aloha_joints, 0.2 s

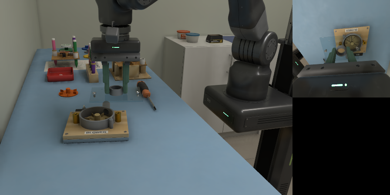R joints -26 40 74 0 66 124, 582 183 938, 0 0 -100, 99 -14 0, 33. Torso joints 409. Base. Camera 682 799 1172, -26 -89 -38, -96 27 3
[-0.456, 0.694, 1.288, -0.002, 1.156, 2.172, 0.30, 0.409, 0.000, 0.000, 0.000]

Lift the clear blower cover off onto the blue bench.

[-0.520, 0.622, 1.422, 0.000, 1.097, 2.236, 0.25, 0.409, 0.000, 0.000, 0.000]
